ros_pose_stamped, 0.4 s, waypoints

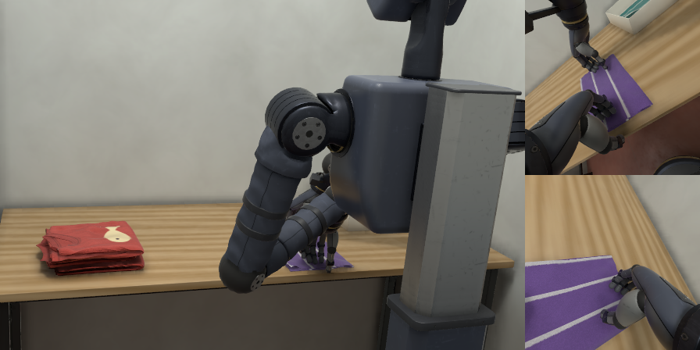R 576 -18 22, -16 -8 -98, 71 68 -17, 44, tips 15 17 124, 21 76 125, 4 77 126, -12 77 122, -28 79 109. L 377 -1 18, -3 -6 -100, -100 1 3, 44, tips 15 -17 124, 21 -76 125, 4 -77 126, -12 -77 121, -28 -78 109. Base. Camera -979 650 610, 92 -32 -24, -31 -95 7
right_pose: {position: {x: 0.5755, y: -0.0180, z: 0.0220}, orientation: {x: -0.393, y: -0.915, z: 0.069, w: 0.058}}
right_gripper: {position: 0.0441}
right_thumb: {thumb_x: 0.0149, thumb_y: 0.0175, thumb_z: 0.1244}
right_index: {index_x: 0.0210, index_y: 0.0764, index_z: 0.1248}
right_middle: {middle_x: 0.0041, middle_y: 0.0768, middle_z: 0.1257}
right_ring: {ring_x: -0.0121, ring_y: 0.0774, ring_z: 0.1221}
right_little: {little_x: -0.0277, little_y: 0.0795, little_z: 0.1091}
left_pose: {position: {x: 0.3766, y: -0.0007, z: 0.0178}, orientation: {x: 0.705, y: -0.708, z: 0.009, w: 0.031}}
left_gripper: {position: 0.0441}
left_thumb: {thumb_x: 0.0150, thumb_y: -0.0174, thumb_z: 0.1245}
left_index: {index_x: 0.0211, index_y: -0.0759, index_z: 0.1249}
left_middle: {middle_x: 0.0039, middle_y: -0.0770, middle_z: 0.1257}
left_ring: {ring_x: -0.0123, ring_y: -0.0770, ring_z: 0.1215}
left_little: {little_x: -0.0279, little_y: -0.0783, little_z: 0.1091}
base: {forward: 0.0000, left: 0.0000, turn_left: 0.000}

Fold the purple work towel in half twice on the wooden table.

right_pose: {position: {x: 0.5725, y: -0.0210, z: 0.0337}, orientation: {x: -0.397, y: -0.913, z: 0.067, w: 0.062}}
right_gripper: {position: 0.0461}
right_thumb: {thumb_x: 0.0146, thumb_y: 0.0177, thumb_z: 0.1246}
right_index: {index_x: 0.0209, index_y: 0.0764, index_z: 0.1248}
right_middle: {middle_x: 0.0041, middle_y: 0.0797, middle_z: 0.1261}
right_ring: {ring_x: -0.0121, ring_y: 0.0773, ring_z: 0.1220}
right_little: {little_x: -0.0280, little_y: 0.0797, little_z: 0.1090}
left_pose: {position: {x: 0.3770, y: 0.0025, z: 0.0309}, orientation: {x: 0.702, y: -0.711, z: 0.007, w: 0.033}}
left_gripper: {position: 0.0445}
left_thumb: {thumb_x: 0.0151, thumb_y: -0.0176, thumb_z: 0.1245}
left_index: {index_x: 0.0211, index_y: -0.0760, index_z: 0.1249}
left_middle: {middle_x: 0.0039, middle_y: -0.0764, middle_z: 0.1250}
left_ring: {ring_x: -0.0123, ring_y: -0.0770, ring_z: 0.1214}
left_little: {little_x: -0.0278, little_y: -0.0785, little_z: 0.1091}
base: {forward: 0.0001, left: 0.0000, turn_left: 0.000}
